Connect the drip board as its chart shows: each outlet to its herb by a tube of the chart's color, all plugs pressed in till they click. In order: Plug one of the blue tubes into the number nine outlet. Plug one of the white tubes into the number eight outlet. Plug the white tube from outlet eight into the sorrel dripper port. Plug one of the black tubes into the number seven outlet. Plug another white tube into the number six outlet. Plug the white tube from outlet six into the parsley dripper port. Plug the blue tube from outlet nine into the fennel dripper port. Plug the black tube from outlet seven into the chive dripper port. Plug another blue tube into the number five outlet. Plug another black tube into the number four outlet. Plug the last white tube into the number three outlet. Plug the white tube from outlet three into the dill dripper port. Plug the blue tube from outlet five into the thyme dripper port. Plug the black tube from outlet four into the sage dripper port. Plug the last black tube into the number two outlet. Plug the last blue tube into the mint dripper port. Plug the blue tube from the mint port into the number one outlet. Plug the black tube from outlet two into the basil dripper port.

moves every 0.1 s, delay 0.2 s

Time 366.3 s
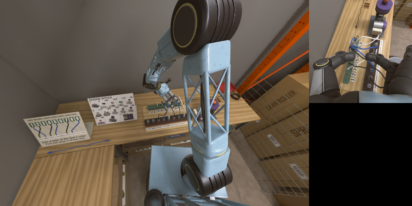C553 R542667405555578531537512408026t500474658i530624657m500523660r470624657e539519321 E503553

R541499523504493517500e526492489
R535499519504494514500
R527499515503495511500
R522500512502496509500
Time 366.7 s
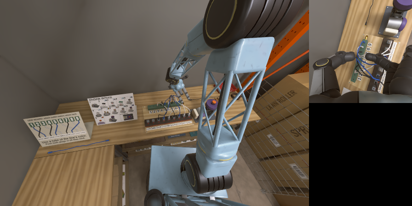C553 R559667415533585540541526412026t500474658i530624657m500523660r470624657e549516317 E503553

R520500511502496508500
R518501510502497507500
R516500509502498506500
R514500508501498505500
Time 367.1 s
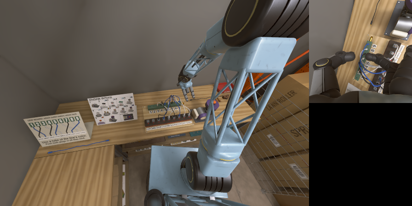C553 R570667422517588545541535416026t500474658i530624657m500523660r470624657e563516318 E503553

R513500508501498505500
R513501507500498504500
R512500507498499504500
R511500507498499504500
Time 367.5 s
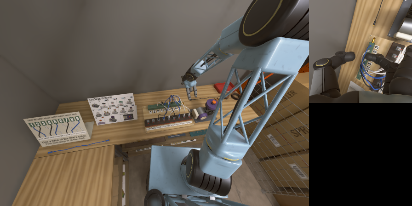C553 R575667425510588547541539418026t500474658i530624657m500523660r470624657e572517318 E503553

R514500508497499503500
R515500509496499503500
R516500510495500504500
R520501512493500504500
